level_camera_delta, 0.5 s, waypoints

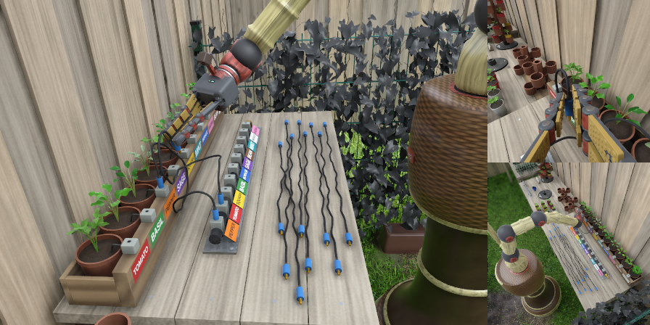R -171 323 784, -58 44 -69, -77 -1 64, 12. Base. Camera 579, -3 45 89, 100 7 0

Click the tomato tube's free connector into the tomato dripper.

R486532348477511521488 B500500500
